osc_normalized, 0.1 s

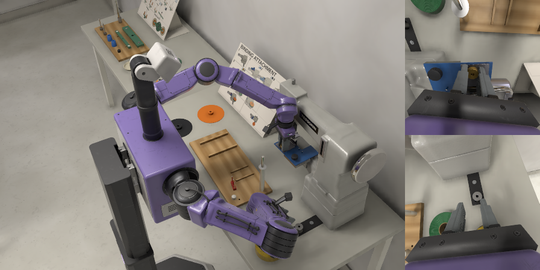R 455 -224 117, 64 3 -77, 4 -100 0, 34. L 591 34 211, 0 0 -100, 14 99 0, 23. Base. Camera -204 -1096 1627, 26 67 -70, 91 -42 -6

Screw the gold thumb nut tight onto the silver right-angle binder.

[0.000, 0.000, 0.000, 0.000, 0.000, 0.000, 0.27, 0.000, 0.000, 0.000, 0.000, 0.000, 0.000, 0.31, 0.000, 0.000, 0.000]
